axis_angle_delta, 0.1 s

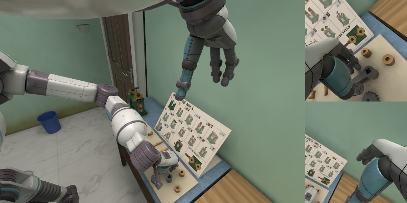R 578 -381 567, 0 0 -100, 100 0 0, 119, tips 21 -14 152, 30 130 154, 6 130 155. L 570 -281 55, 1 17 -99, -100 3 0, 34, tips 21 -31 153, 34 -85 155, 9 -85 155. Camera 311 -566 721, 46 70 -56, 83 -55 -1

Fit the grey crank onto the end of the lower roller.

right position: 0.0 0.0 -0.1; rotation: -0.29 0.95 -0.14 0.1; thumb: 0.0 0.0 0.0; index: 0.0 0.0 0.0; middle: 0.0 0.0 0.0
left position: -0.1 0.1 -1.0; rotation: -0.77 -0.59 -0.26 0.2; thumb: 0.0 0.0 0.0; index: 0.0 0.0 0.0; middle: 0.0 0.0 0.0
